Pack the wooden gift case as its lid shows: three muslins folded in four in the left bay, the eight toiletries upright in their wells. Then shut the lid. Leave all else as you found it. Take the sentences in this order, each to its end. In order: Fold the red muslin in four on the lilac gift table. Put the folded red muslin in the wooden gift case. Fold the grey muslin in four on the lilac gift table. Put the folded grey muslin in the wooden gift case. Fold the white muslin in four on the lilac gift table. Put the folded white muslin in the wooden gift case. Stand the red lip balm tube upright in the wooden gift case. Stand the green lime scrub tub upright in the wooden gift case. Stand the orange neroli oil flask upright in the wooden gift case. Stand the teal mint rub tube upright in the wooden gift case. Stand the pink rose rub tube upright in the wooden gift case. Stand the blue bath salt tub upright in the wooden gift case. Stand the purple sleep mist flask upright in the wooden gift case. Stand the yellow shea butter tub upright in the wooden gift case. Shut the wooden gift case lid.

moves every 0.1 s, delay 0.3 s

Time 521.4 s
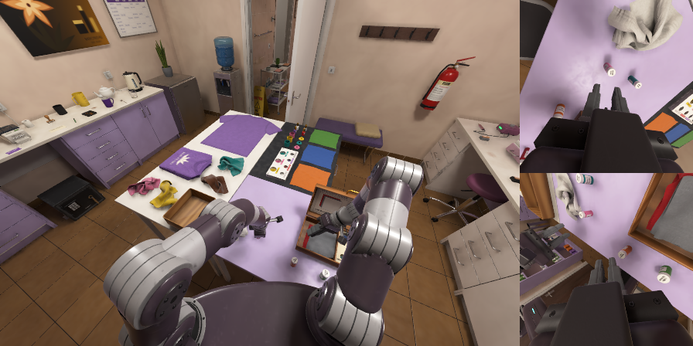C545 R554686340438579498578562506011e576576324 L498701351499597525497475597024e474590299

B493524570
B494522565
B495520559
R500499499 B495518552
B496516544
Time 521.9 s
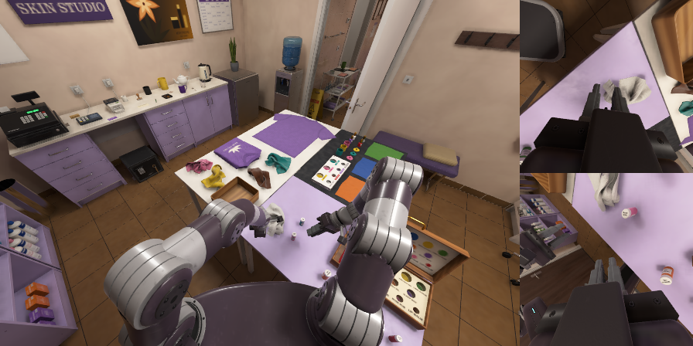C545 R554686340438579498578562506011e577576324 L498701352499597525497475597024e475590300

B497513536
B498509527
B498506518
B499503508
hold
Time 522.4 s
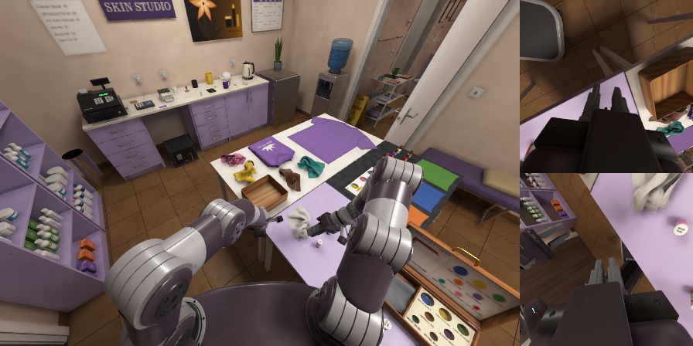C545 R555686340438579498579562506011e581576322 L499701352499597525497475597024e478590301

hold
hold
hold
hold
hold
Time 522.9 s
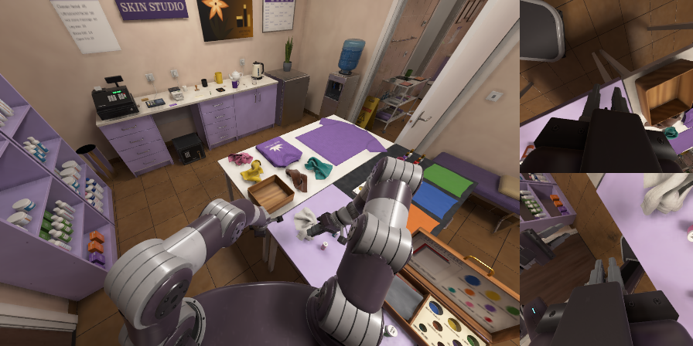C545 R554686340438578498578562506011e579576322 L498701352498597525497475597024e477590301

R500500501502500499500
R501502507505499498500
R501504514508497497500
R501505521511496496500
R503507527515495493500
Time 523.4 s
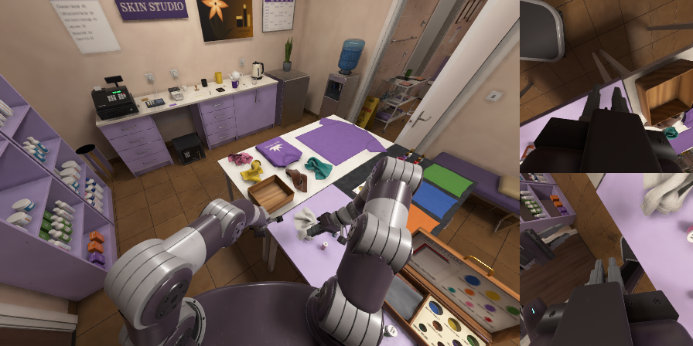C545 R554687342439579501579561508011e579576322 L498701352498597525497475597024e477590301

R505509532518493491500
R507509536519492488500
R509509539520491485500
R511509540521489483500
R512509540520488480500
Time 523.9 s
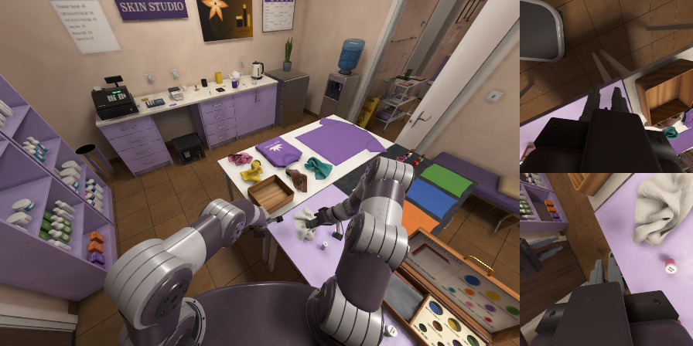C545 R557691358450585517584543533011e576578325 L498701352498597525497475597024e477590300

R514508539518487477500
R514508535515486475500
R514507530511486474500
R512506524507485474500
R509507518502484474500
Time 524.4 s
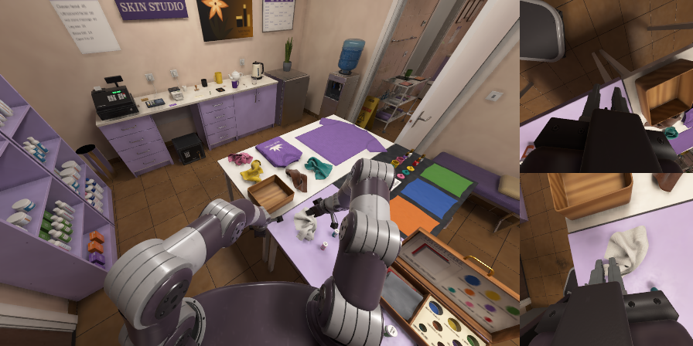C545 R563697378473589536581501559011e568583329 L498701352498597525497475597024e477590300

R505508511498483476500
R502508505494483478500
R502507499491485482500e486504516
R502507494489486486500e489507507
R497508488485484489500
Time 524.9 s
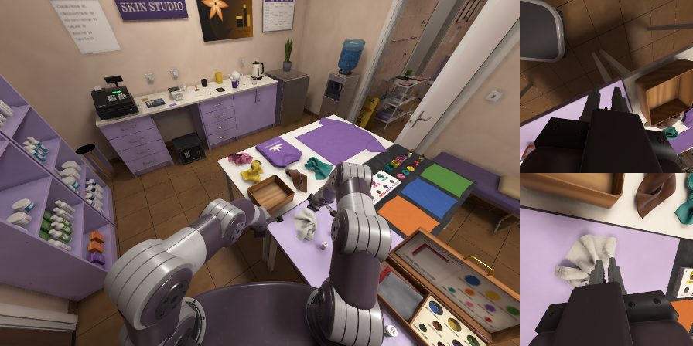C545 R568701388503593537550467580011e559587335 L498701352498597525497475597024e477590300

R489509483483482493500
R485507486486484498500
R484506488488486500500
R481504489490487503500
R480503490491488505500
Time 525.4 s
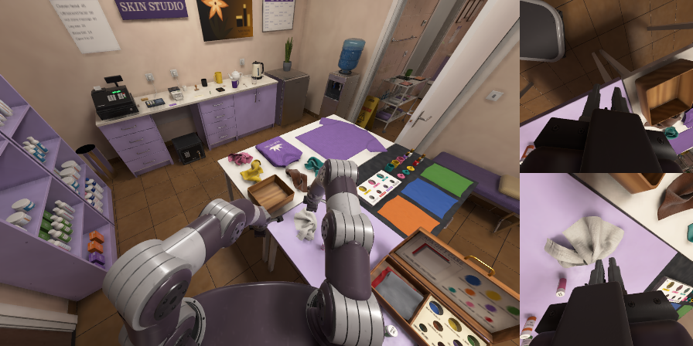C545 R567705384513597518520479596011e554590338 L498701351498597525497475597024e477590300

R482502491493490505500
R484501493495491505500
R486500495496493504500
R490499497497495503500
R494499498
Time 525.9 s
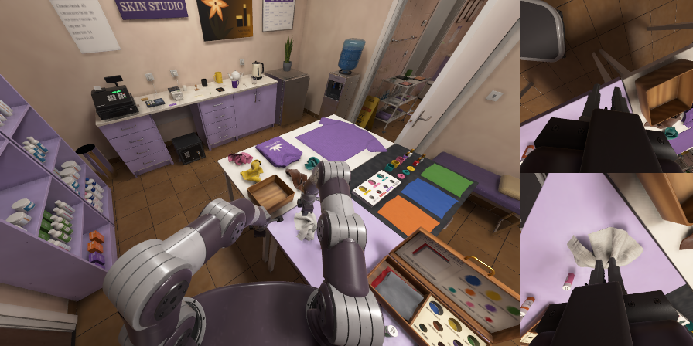C545 R557708379504600503499497600011e551592339 L498701351498597525497475597024e477590300

hold
hold
hold
hold
hold
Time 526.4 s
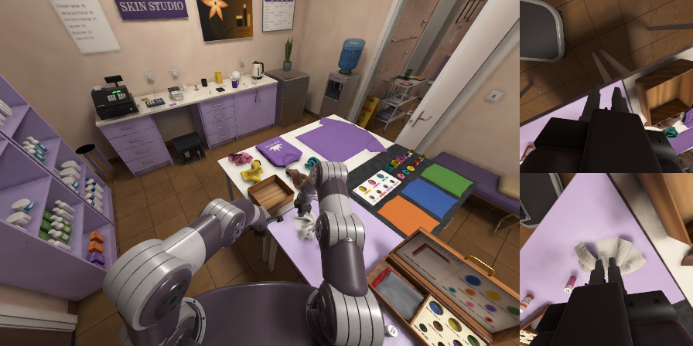C545 R553708378500600500493500600011e551593340 L498701351498597525497475597024e477590300

R499499498
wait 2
R499502499500499500503
R499508499500499500509
R499515498
R498521497500499500507
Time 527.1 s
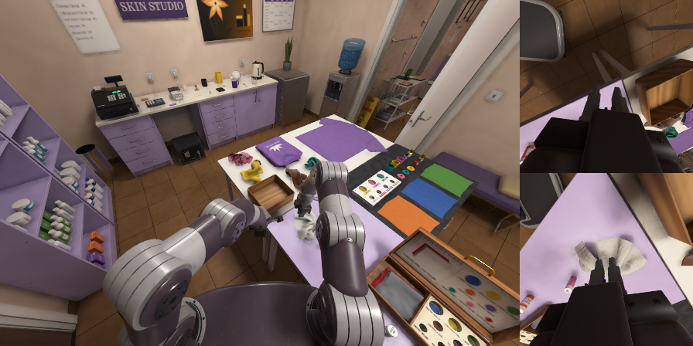C545 R553709378500600500492500600020e551593340 L498701351498597525497475597024e477590300

R498524498501498500500
R498525498501498500508
R498525498
R498525497500499500506
R498524497500498500500
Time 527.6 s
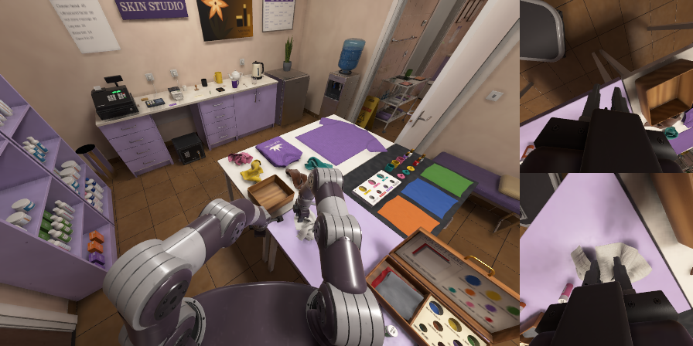C545 R553721377500600500490500599035e551604341 L498701351498597525497475597024e477590300

R498523498501498500503
R499517498
R499510498
R499504499
hold
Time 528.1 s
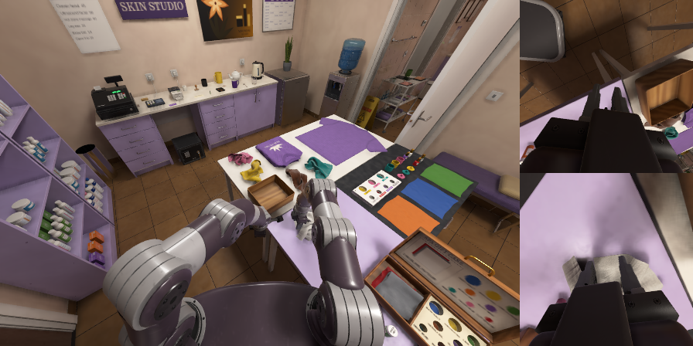C545 R552734376500600500487500599044e550616342 L498701351498597525497475597024e477590300

hold
hold
R499503499
R499508500
R500507500
R500503500
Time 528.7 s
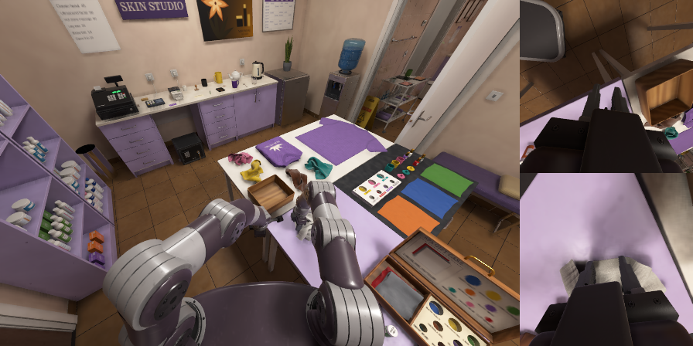C545 R552736376500600500488500599044e550618342 L498701351498597525497475597024e477590300

hold
hold
hold
hold
hold
R500502498500499501490
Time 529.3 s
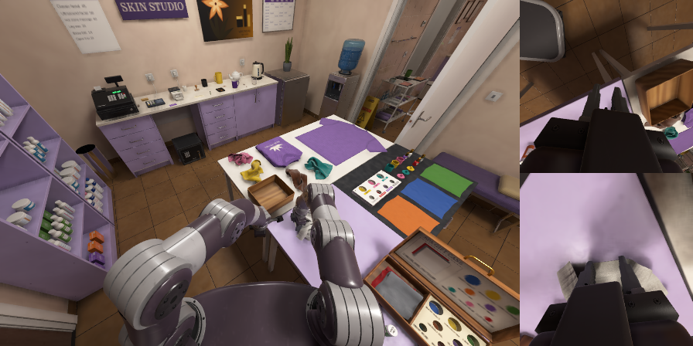C545 R552737377500600500488500599044e550620342 L498701352498597525497475597024e477590301

R500502498500499501490
R499502499500500500490
R499502498500500500490
R500502498500500500490
R500502498500500500490
R499502498500500500490
